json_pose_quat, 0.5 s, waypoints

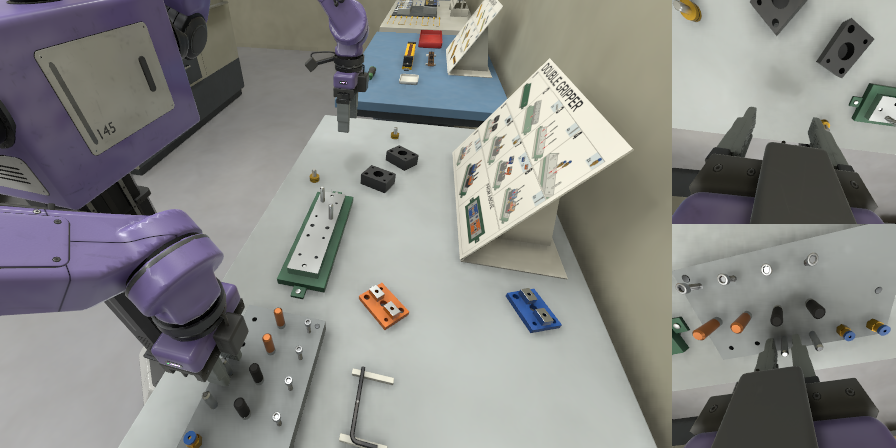R 412 -277 51, 0 -1 -100, 4 -100 1, 23. L 427 343 122, 0 0 -100, 0 -100 0, 76. Base. Camera 606 -409 471, -20 71 -68, 96 27 0
{"right": {"position": [0.412, -0.277, 0.051], "rotation": [0.005, 1.000, 0.018, -0.002], "gripper": 0.023}, "left": {"position": [0.427, 0.343, 0.122], "rotation": [0.000, 1.000, 0.001, 0.002], "gripper": 0.076}, "base": [0.000, 0.000, 0.000]}

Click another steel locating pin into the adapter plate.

{"right": {"position": [0.413, -0.277, 0.061], "rotation": [0.002, 1.000, 0.017, 0.001], "gripper": 0.000}}
